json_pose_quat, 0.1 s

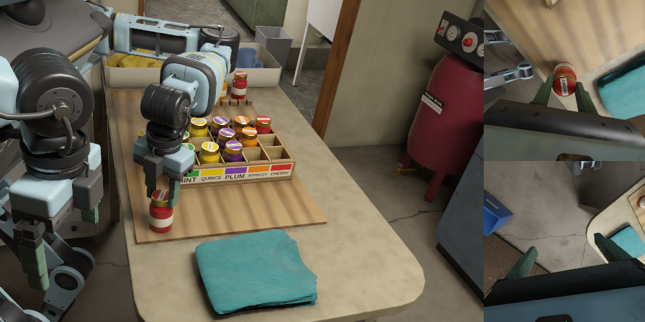R 379 -324 1040, 0 0 -100, 0 100 0, 110. L 386 14 864, 0 0 -100, 96 -26 1, 42. Base. Camera 625 -697 1470, -10 83 -55, 97 21 13
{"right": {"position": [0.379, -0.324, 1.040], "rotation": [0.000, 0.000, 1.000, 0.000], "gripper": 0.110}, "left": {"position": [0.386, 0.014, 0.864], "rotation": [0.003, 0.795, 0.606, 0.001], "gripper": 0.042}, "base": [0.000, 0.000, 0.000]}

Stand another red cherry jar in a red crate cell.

{"left": {"position": [0.386, 0.014, 0.880], "gripper": 0.034}}
